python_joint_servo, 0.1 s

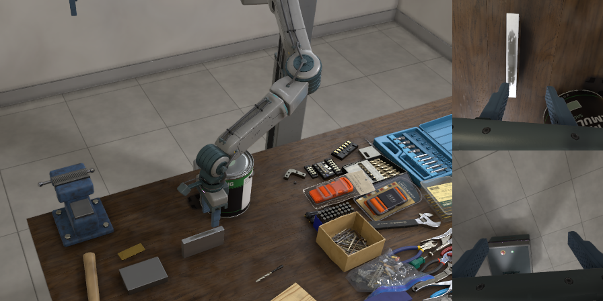R joints 47 0 67 0 -114 0, 724 -239 238, 0 0 -100, 0 -100 0, 110. L joints -11 70 59 78 -70 -15, 346 814 101, 0 -1 -100, 27 -96 1, 50. Torso joints 930. Camera 556 1976 1345, -16 -75 -65, -98 17 4
right.servo_j([0.823, 0.002, 1.169, 0.002, -1.991, 0.000])
right.gripper.move(0.110)
left.servo_j([-0.196, 1.215, 1.036, 1.368, -1.218, -0.257])
left.gripper.move(0.050)
torso.move(0.930)

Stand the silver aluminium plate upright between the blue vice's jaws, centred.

right.servo_j([0.824, 0.002, 1.165, 0.002, -1.989, 0.000])
left.servo_j([-0.306, 1.251, 1.002, 1.468, -1.140, -0.300])
